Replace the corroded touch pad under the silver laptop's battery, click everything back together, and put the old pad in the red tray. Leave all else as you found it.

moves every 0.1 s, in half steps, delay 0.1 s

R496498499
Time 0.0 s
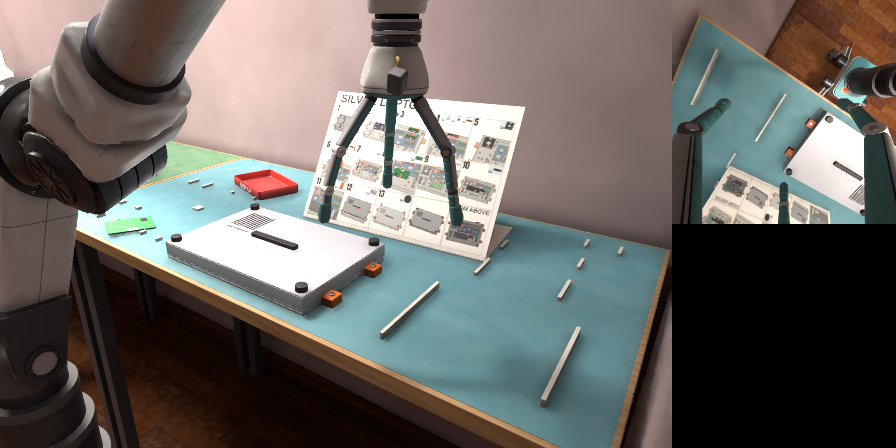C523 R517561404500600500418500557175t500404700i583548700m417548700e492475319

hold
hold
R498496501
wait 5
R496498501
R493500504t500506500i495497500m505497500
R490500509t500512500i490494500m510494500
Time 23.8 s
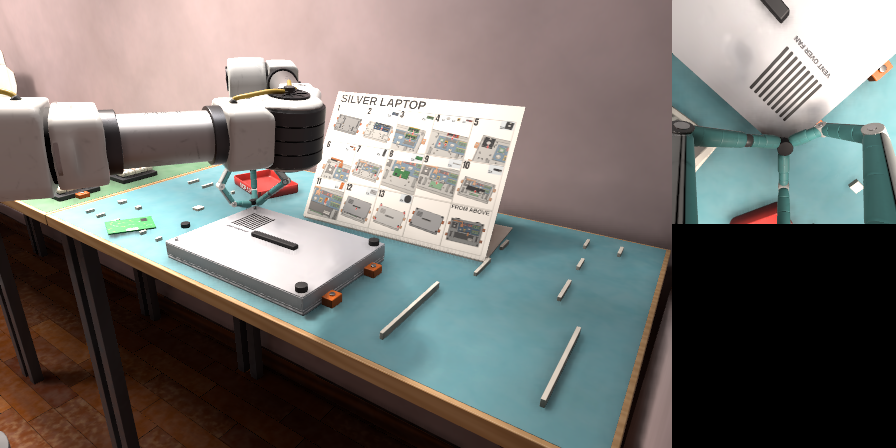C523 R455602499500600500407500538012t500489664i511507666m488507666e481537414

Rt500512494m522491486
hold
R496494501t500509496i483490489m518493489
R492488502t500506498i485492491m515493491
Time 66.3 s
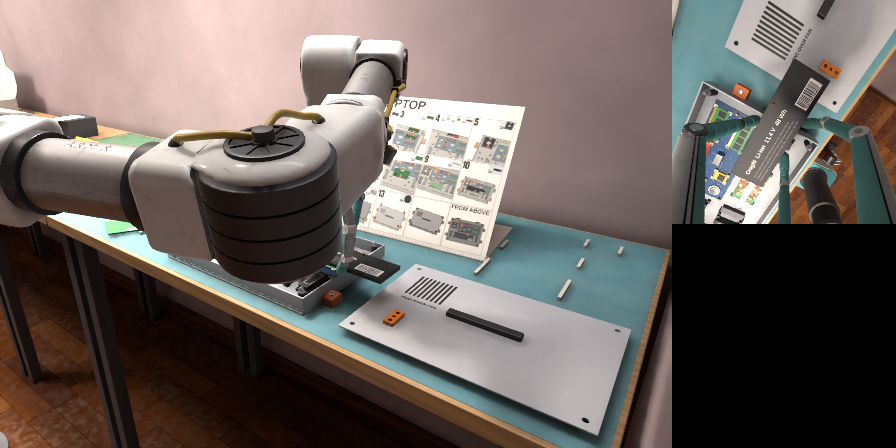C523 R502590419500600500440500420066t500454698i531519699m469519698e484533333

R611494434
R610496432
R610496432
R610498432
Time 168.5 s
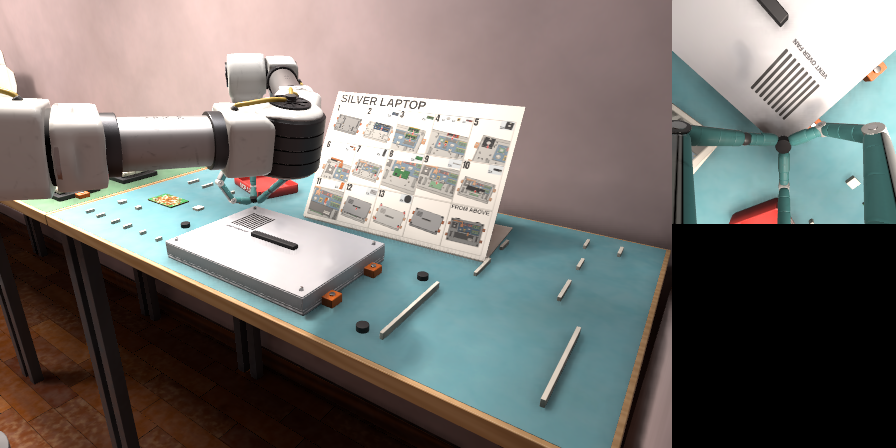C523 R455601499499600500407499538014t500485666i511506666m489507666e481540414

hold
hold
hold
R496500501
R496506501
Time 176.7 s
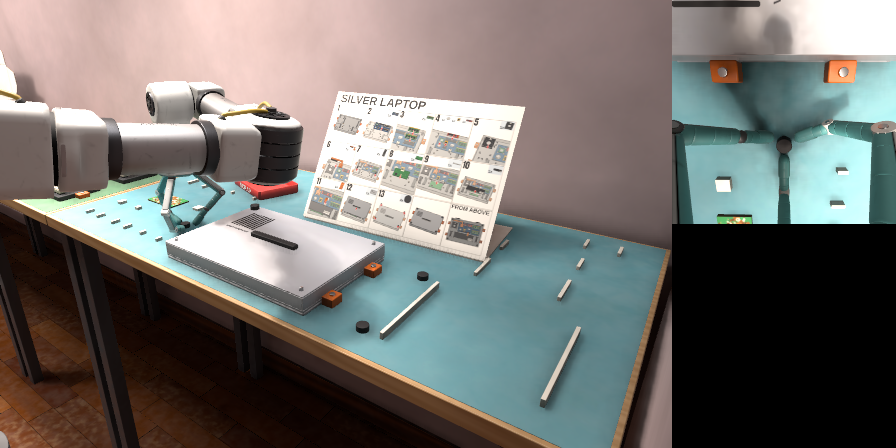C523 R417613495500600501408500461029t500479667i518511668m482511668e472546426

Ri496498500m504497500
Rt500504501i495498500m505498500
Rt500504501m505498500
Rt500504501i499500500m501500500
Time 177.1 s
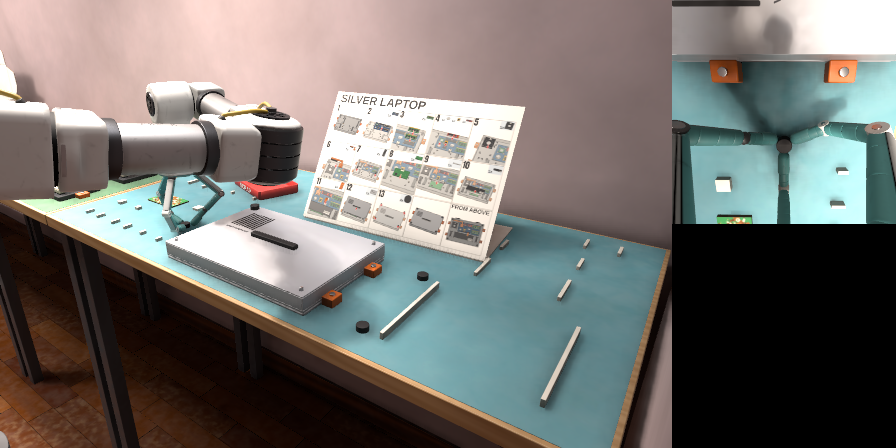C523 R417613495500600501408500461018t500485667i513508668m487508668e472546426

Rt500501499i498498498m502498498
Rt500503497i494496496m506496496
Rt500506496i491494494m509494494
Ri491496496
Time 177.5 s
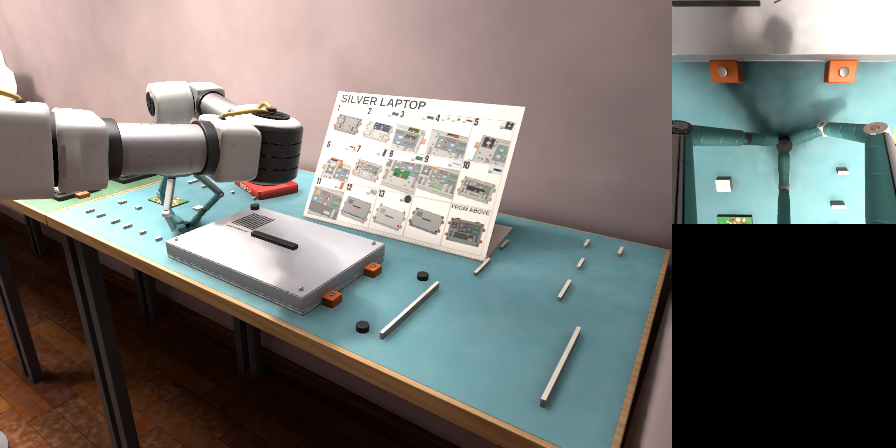C523 R417613495500600500408500461015t500486666i513507667m488507667e472546426

R498500499m508496496
Ri492497497
hold
hold
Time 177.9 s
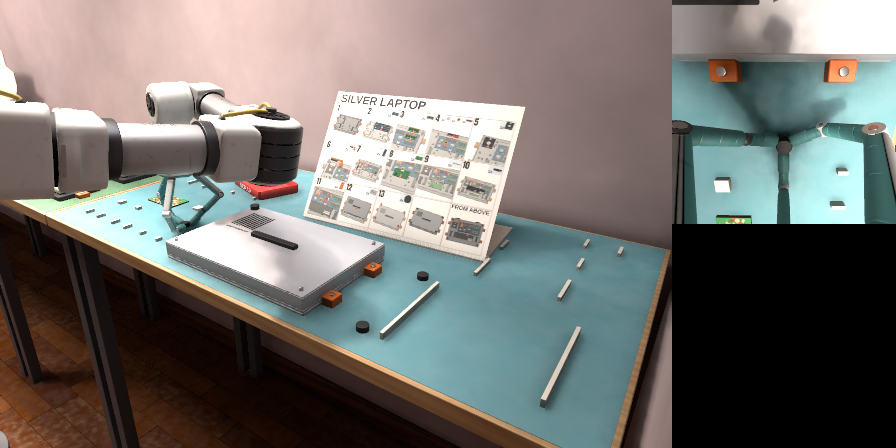C523 R417613495500600500408500461014t500486666i512507667m488506667e472546426

hold
R498496499
R497488497
R498472492
R500448484
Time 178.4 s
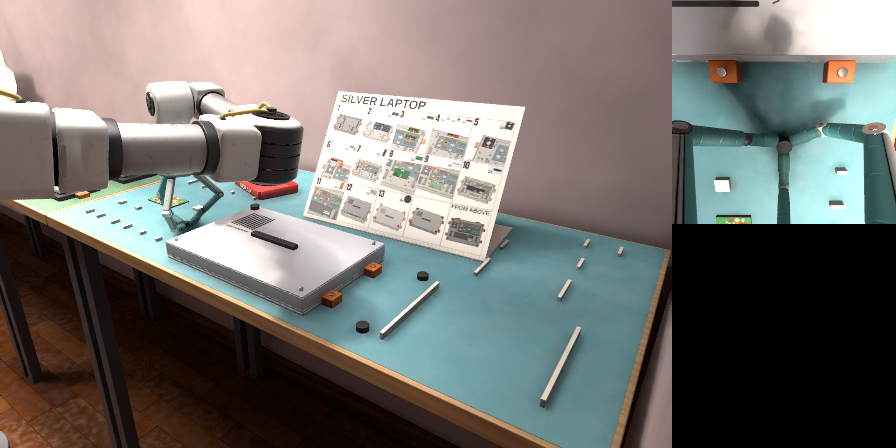C523 R417612495500600500408500461014t500487666i512507667m488507667e473545426

R503428470500496500500
R508426450500482500500
R510436429500466500500
R515458409500446500500
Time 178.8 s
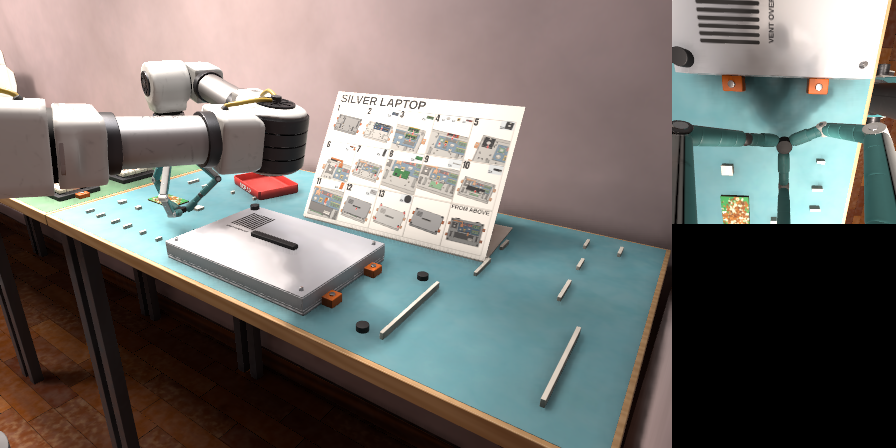C523 R418600487500600501412500453014t500487666i512507667m488507667e477540421

R519478392498430499500
R521494383498422499500
R519502385498420499500
R515508401498432501500
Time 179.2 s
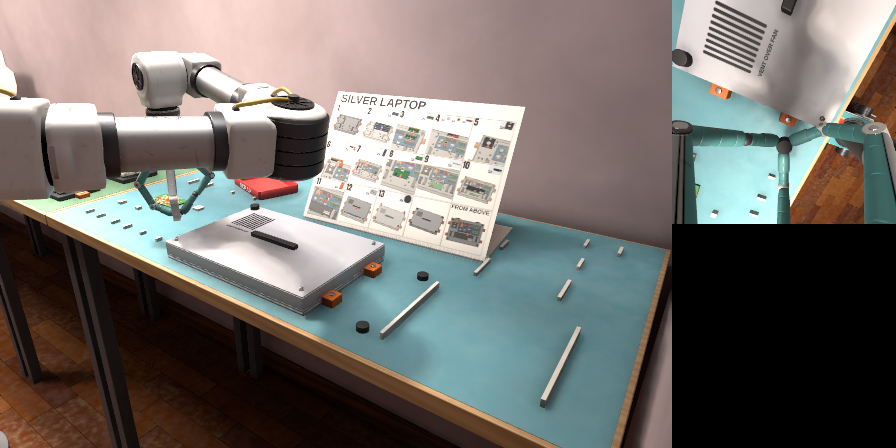C523 R422598468500600501440501420014t500487666i512507667m488507667e484539407

R511512423498446501500
R504514453498466501500
R501512479
R498508494
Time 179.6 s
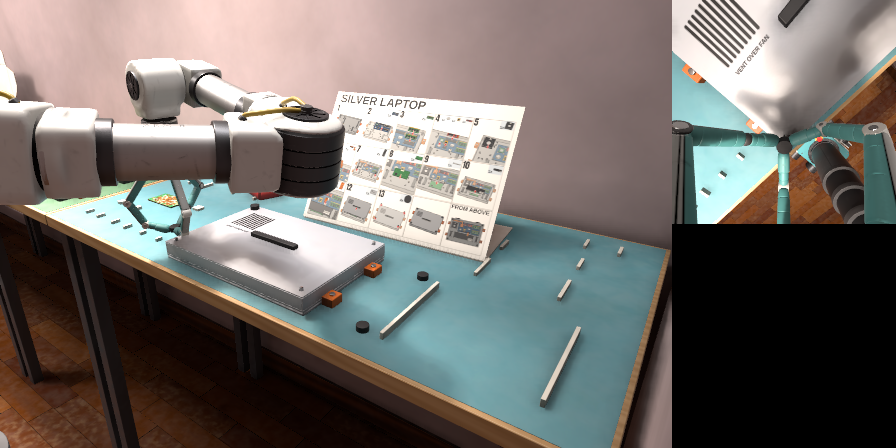C523 R424600458500600500462500408014t500487666i512507667m488507667e487541398

hold
hold
hold
R498502499t500504498i492496495m508497496
R498506499
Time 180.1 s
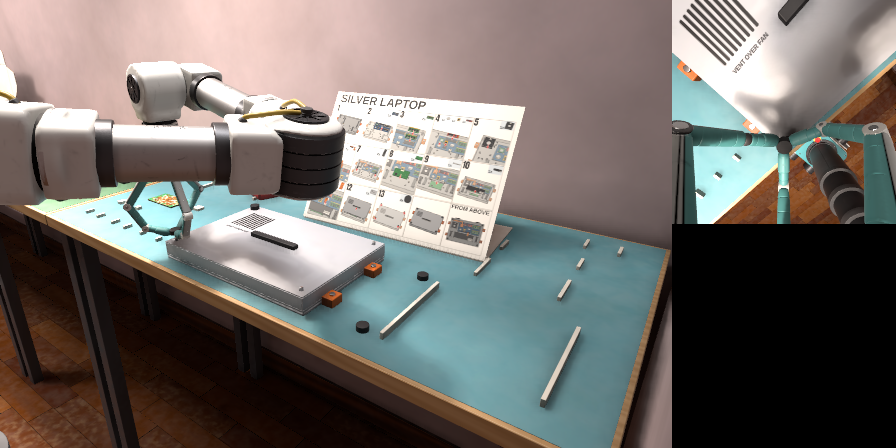C523 R424601458500600500462500408014t500487666i512507667m488507667e487541398

R498512499
R498514499
R498514501
R498510501
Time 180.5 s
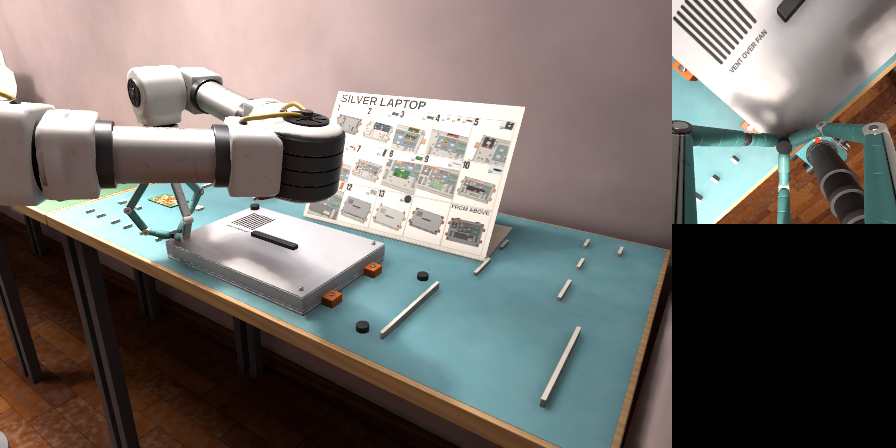C523 R424603458500600500462500408014t500487666i512507666m488507667e487542397

hold
hold
R498500499
hold
hold
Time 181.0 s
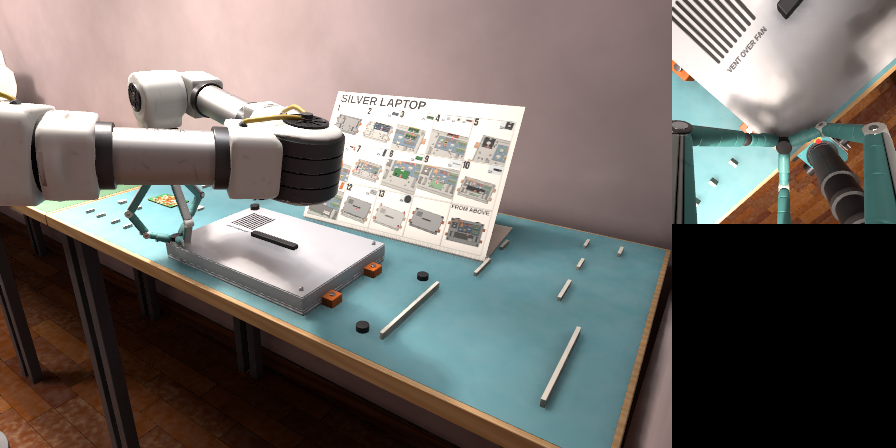C523 R424604458500600500462500408014t500487666i512507666m488507667e487543397

Rt500502499i496498498m504498498
R499498498t500500501i499500500m501500500
Rt500499500i501500500m499500500
R499498498t500498500i501501500m499501500
Rt500498500i502501500m499501500
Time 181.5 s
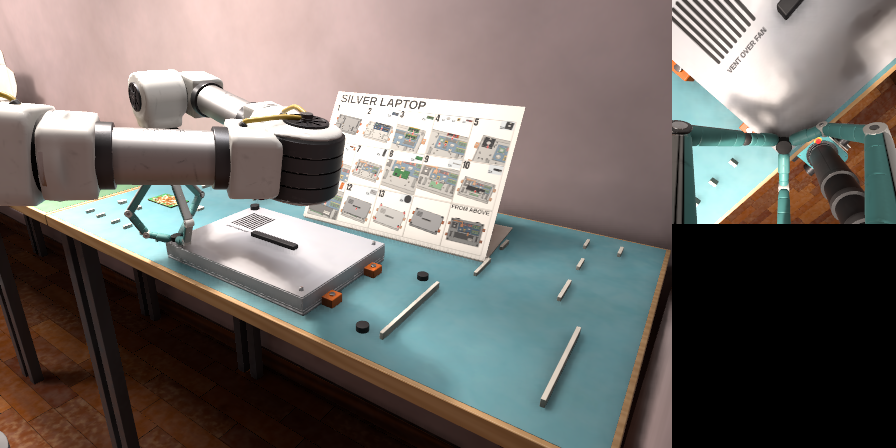C523 R424604458500600500462500408017t500485666i513507667m486507667e487543397

Rt500497500i502502500m498502500
R498496499t500496500i503502500m497502500
R498494499
R498486499m499501500
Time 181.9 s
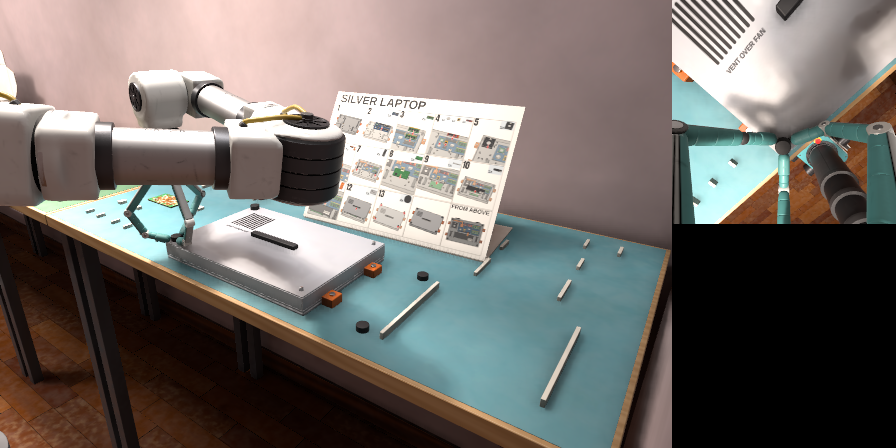C523 R424604458500600500462500408024t500481666i515509667m484509667e487543397

R496480499i501500500m499501500
R496478501t500500501
R494480502i501500501
hold
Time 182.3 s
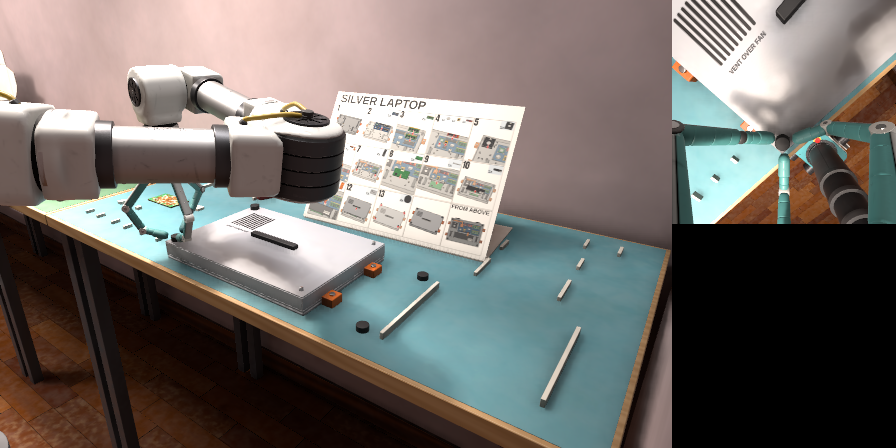C523 R424601458500600500462500408026t500480666i517510667m483510667e487541397

Rt500499501i501501501
hold
hold
Rt500505500i496497500m504497500
Rm508495501
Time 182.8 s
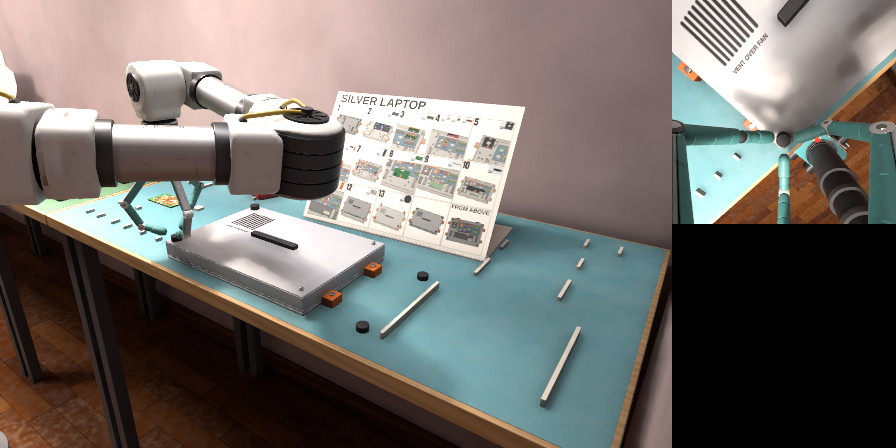C523 R424600458500600500462500408026t500480668i517510668m483510667e487541398

Rt500505500i496497500m504498501
Rt500505500i495498500m504498500
Rt500503499i497498498m503498498
Rt500510494i488493493m513492492
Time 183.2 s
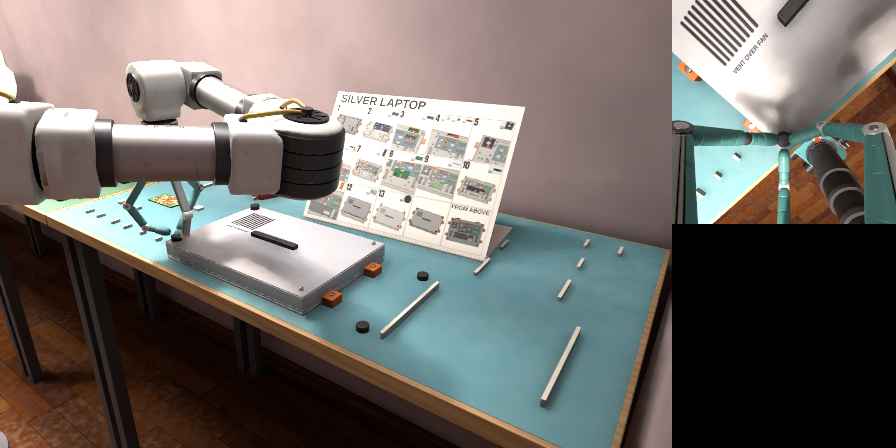C523 R424600458500600500462500408012t500488667i511506667m489506667e487541398

Rt500502499i497498499m503498499
Rt500508496i491495496m508496496
Rt500497504i504503504m495503504
R496502499t500497503m496503503
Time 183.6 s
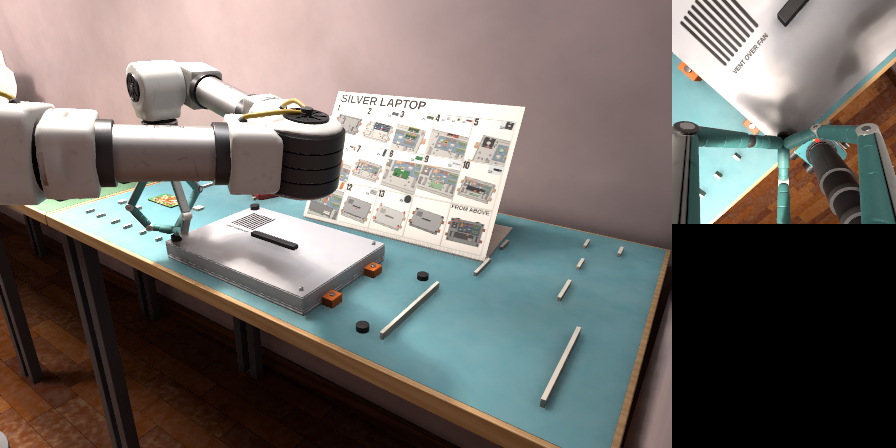C523 R424600458500600500462500408000t500493665i505503665m495503664e487541398

R496508499
R496514499
R498518499
R498522499
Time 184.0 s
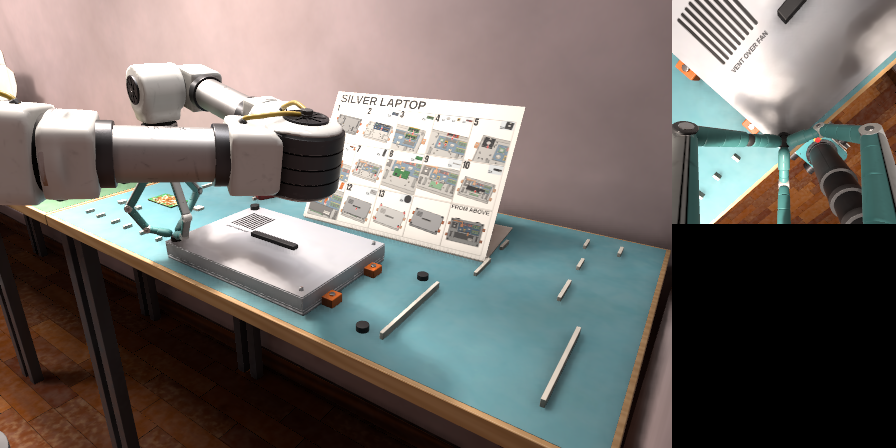C523 R424602458500600500462500408008t500490666i510506667m491505667e487542398

R498526499
R498528499t500498502i500500501
Rt500501500i496498499m503498499
R497526497t500505499i492495497m508495497
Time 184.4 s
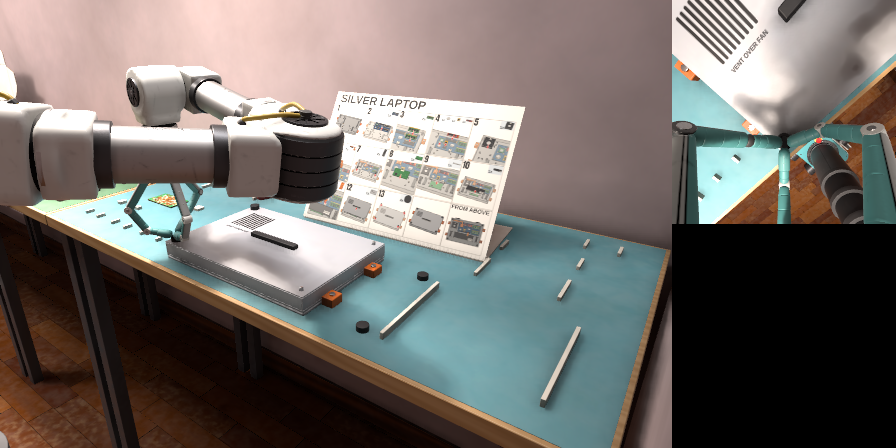C523 R424602458500600501462501408008t500490664i510506665m491505665e487542397

Rt500509496i487492494m513492494
Rt500512494i485491491m516490491
Rt500507497i488494495m512493495
R499518498t500504500i492496498m508496498
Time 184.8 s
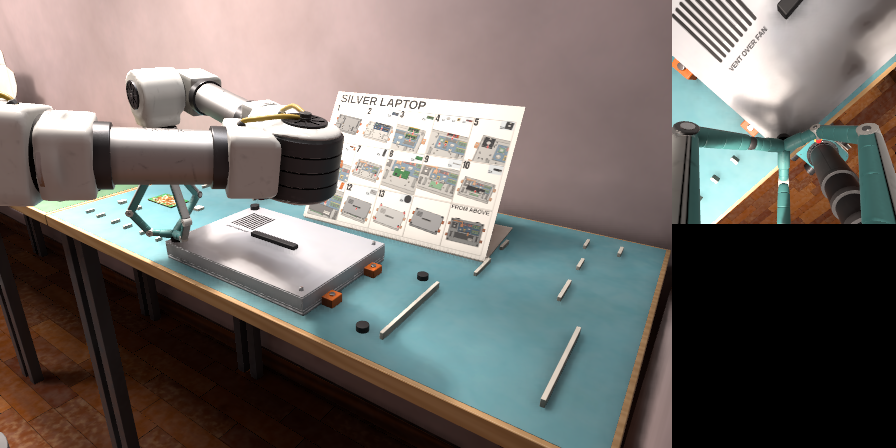C523 R424603458500600500462500408000t500496660i505502661m495502661e487543397

R501512498t500502502i494497500m506497500
R503504497t500495504i501502503m498501503
R517492493t500486506i510507505m489507505
R537474490500504500500t500483506i514508505m486508505
R564466485500512500500t500484506i513507505m486509505
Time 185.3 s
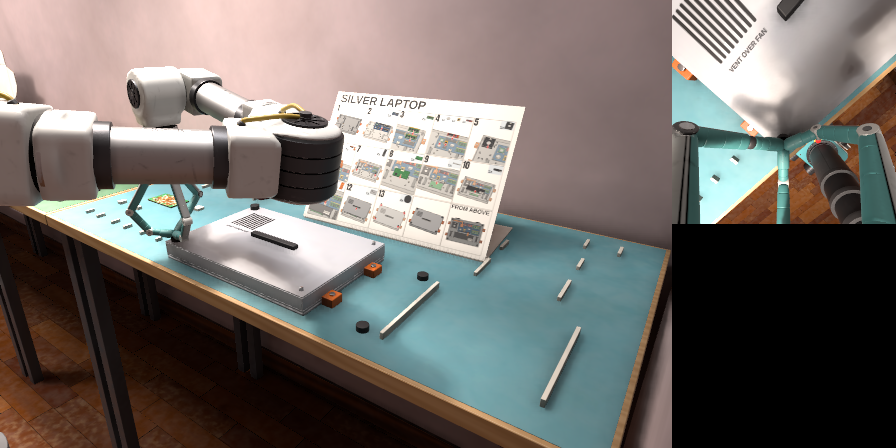C523 R425602457500600500462500408010t500488664i510506665m490505664e488542395

R590466480500520500500t500493502i506503502e521474414
R607476476500528500500t500499501i501501501m499501501
R620488475499532498500t500502500
R623494474499536498500
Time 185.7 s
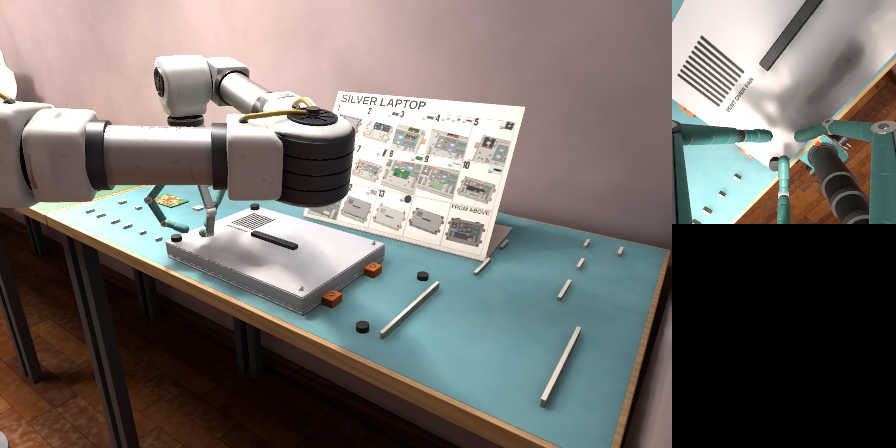C523 R441598454499600500451500413032t500477668i519511668m480511668e491538380

R625496473499538498500
R626498475500538500500
R626498475500538500500
R626498475499538498500
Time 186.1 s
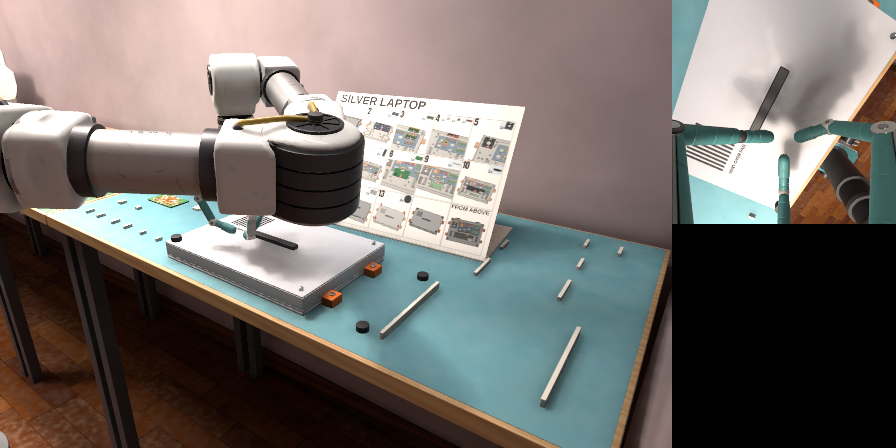C523 R463597450499600500432499426030t500479668i518511668m481511668e491538365

R625498473499538498500
R625498473499538498500
R625498473499536498500
R626498475501536498500e496490470
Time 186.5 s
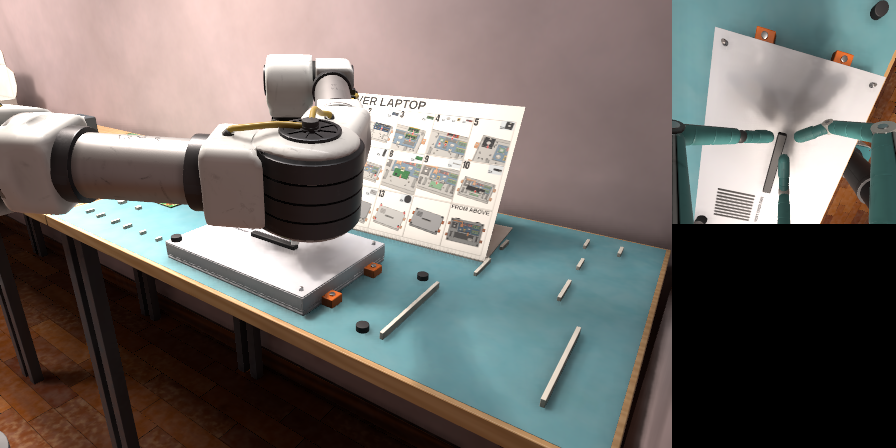C523 R486598445499600500417499444030t500479668i518511668m481511668e491537357

R626496475501538498500
R625496473501538498500
R625498473499538498500
R623500474499536498500
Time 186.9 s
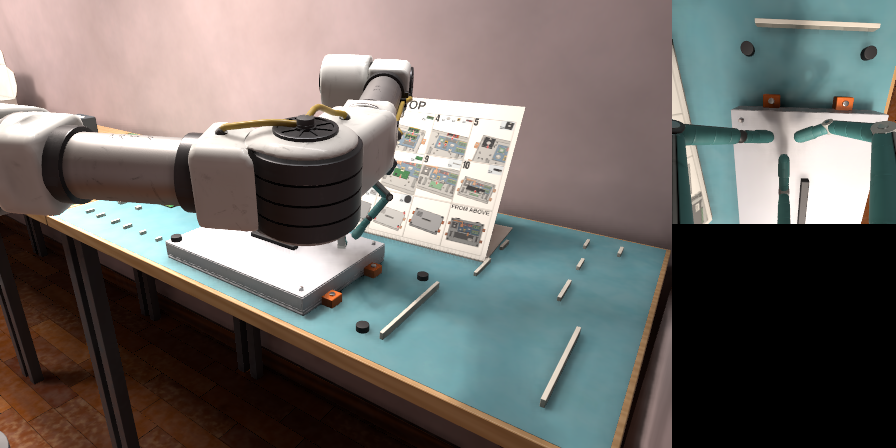C523 R508597441499600500407499463030t500479668i518511668m481511668e490536354

R620504475499534498500
R606516478499530498500
R588534481499522498500
R565546487
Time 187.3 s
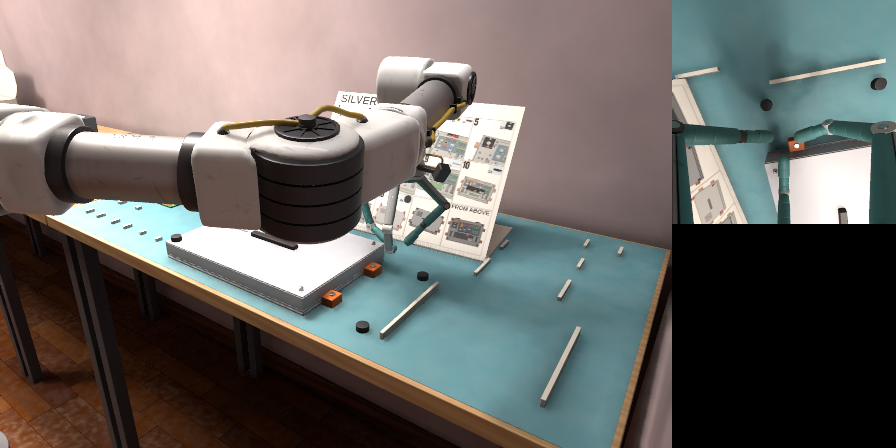C523 R529599437499600500402499483030t500479668i518511668m481511668e491536357

R541550491499506498500
R521542494
R505528497
R500514500
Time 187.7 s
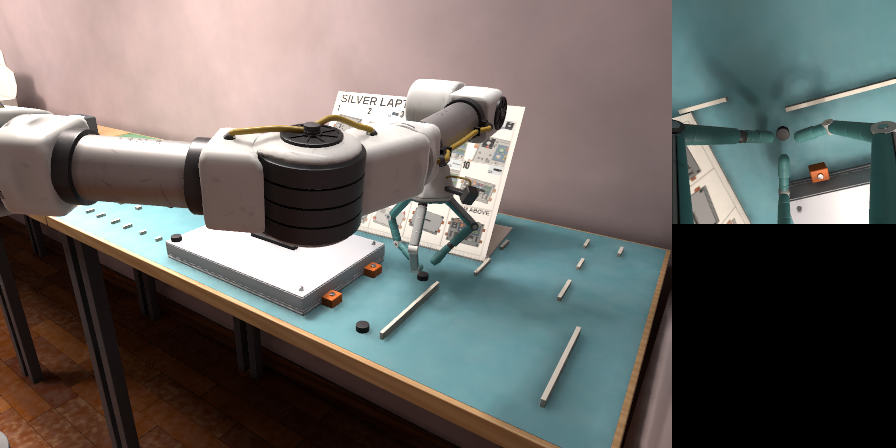C523 R537608435499600500401499487030t500479668i518511668m481511668e491539359

R498504501501500498500
hold
R496498499
hold
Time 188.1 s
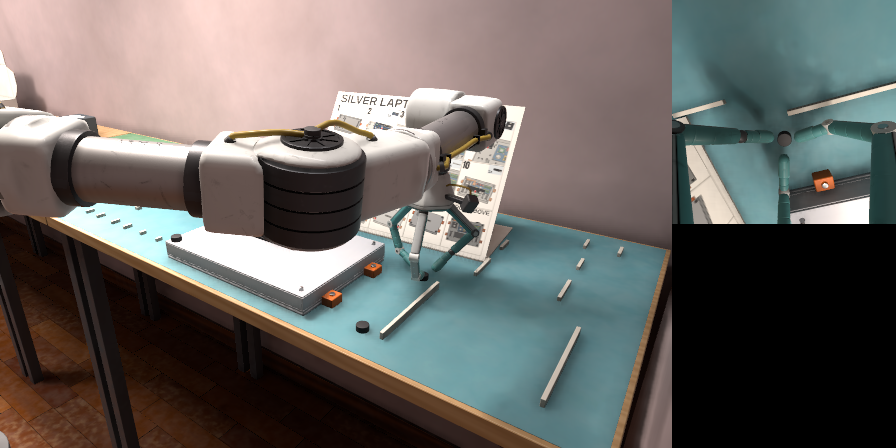C523 R537609436500600500401500487030t500479668i518511668m481511668e491539358

hold
R496500499
R496504499
R498510499
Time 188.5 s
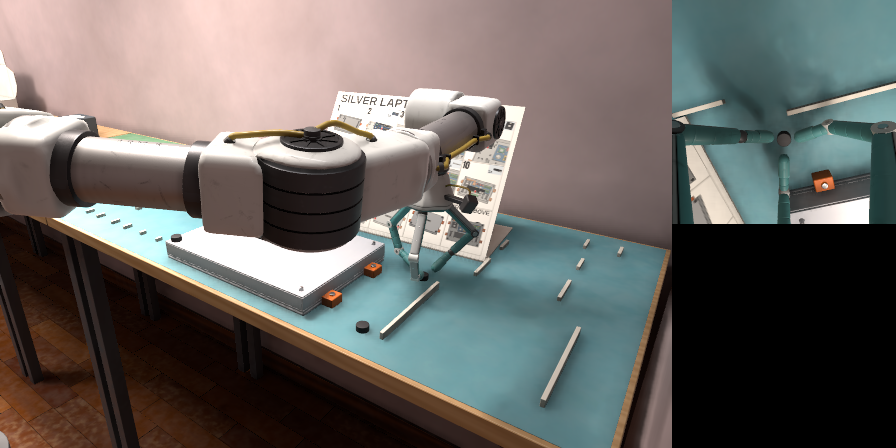C523 R537610435500600500401500487030t500479668i518511668m481511668e491539358

R498514499
R498516499
R496512499
hold
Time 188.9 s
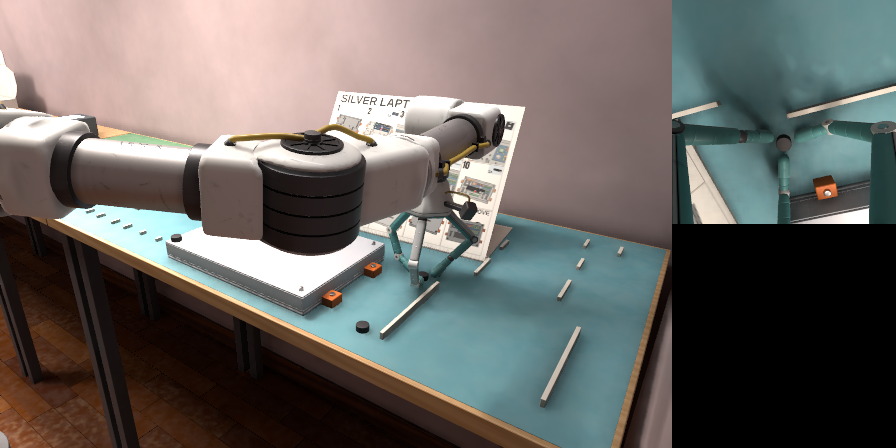C523 R537613435500600500401500487030t500479667i518511668m481511668e491540358

hold
Rt500503500i497498500m503498500
Rt500505500i496497500m505497500
Ri496497500
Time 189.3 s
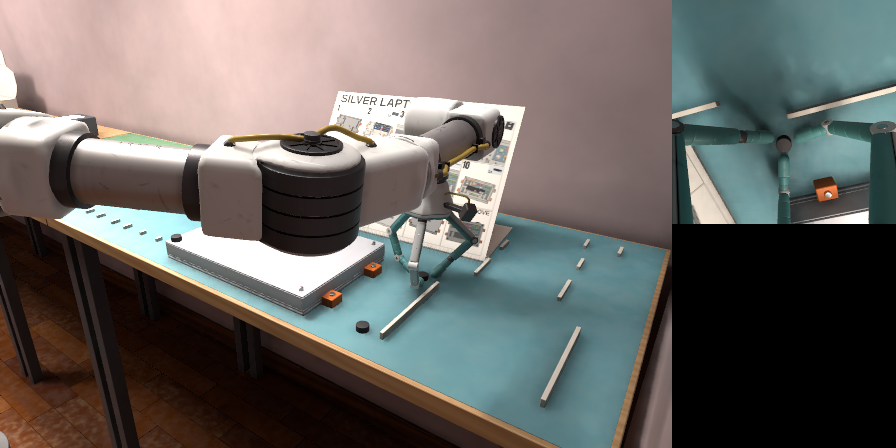C523 R537613435500600500401500487024t500481667i516509668m484509668e491540358

Rt500504501i495497500m505497500
Rt500504501i495498500m505497500
Rt500504501i495498500m505497500
Rt500501499i498499498m502499498
